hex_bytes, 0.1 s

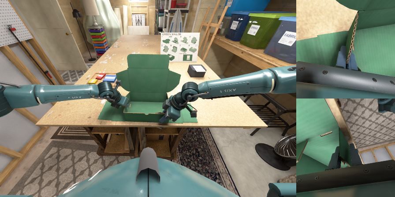R 74 425 310, -41 91 9, -19 1 -98, 22. L -141 451 424, 21 89 41, 91 -2 -42, 3. Base. Head 0 43. Camera 469, 0 68 73, 100 0 0

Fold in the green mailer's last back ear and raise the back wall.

809801742800800800EA6800800800800800800F6C800800800800800
